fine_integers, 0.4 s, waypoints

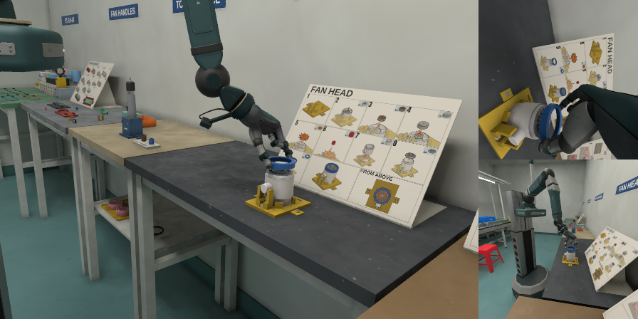R 630 -96 112, 30 -51 -80, 86 51 -1, 44, tips 15 6 124, 15 86 125, 6 45 63. Base. Camera 321 -860 343, 26 93 -27, 97 -26 4
63006,-9609,11200,12663,22230,-4249,4413,1490,601,12442,1527,8566,12519,638,4463,6273,0,0,0

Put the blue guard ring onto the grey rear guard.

63046,-9639,9603,12612,22249,-4280,2869,1568,1992,12343,1616,7229,12440,637,4414,6336,0,0,-1
